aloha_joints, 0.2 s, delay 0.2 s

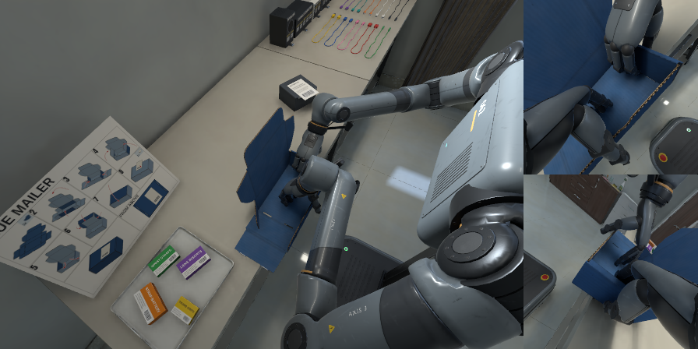R joints 12 44 -37 118 67 -68 -45, 420 -92 823, 1 1 -100, 1 100 1, 13, tips 16 37 121, 25 66 124, 6 67 124, -14 67 120. L joints 26 43 -66 128 26 -87 68, 368 48 836, -36 7 -93, -91 19 37, 85, tips 17 3 124, 28 -98 126, 6 -97 124, -17 -97 121. Torso joints 695. Base. Camera 271 418 1565, 31 -45 -84, -85 -52 -4
[0.455, 0.758, -1.158, 2.230, 0.458, -1.522, 1.181, 0.88, 0.017, 0.003, 0.124, 0.028, -0.098, 0.126, 0.006, -0.097, 0.124, -0.017, -0.097, 0.121, 0.207, 0.760, -0.641, 2.052, 1.171, -1.185, -0.777, 0.14, 0.016, 0.037, 0.121, 0.025, 0.066, 0.124, 0.006, 0.067, 0.124, -0.014, 0.067, 0.120, 0.695, 0.000, 0.000, 0.000]

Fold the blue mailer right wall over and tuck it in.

[0.465, 0.747, -1.145, 2.226, 0.509, -1.561, 1.179, 0.91, 0.017, 0.003, 0.124, 0.029, -0.100, 0.122, 0.006, -0.098, 0.125, -0.017, -0.097, 0.121, 0.205, 0.748, -0.652, 2.022, 1.168, -1.174, -0.785, 0.00, 0.022, 0.066, 0.106, 0.024, 0.047, 0.117, 0.006, 0.057, 0.121, -0.015, 0.064, 0.120, 0.694, 0.000, 0.000, 0.001]
